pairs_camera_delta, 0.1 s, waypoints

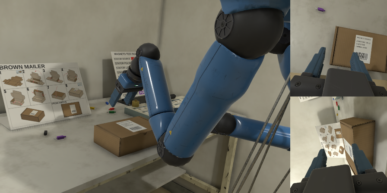R 116 88 1085, -70 -3 71, 6 99 9, 60. L -92 17 1000, -46 68 57, 72 -10 69, 59. Base. Camera 467, 9 -97 -23

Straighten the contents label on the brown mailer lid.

done
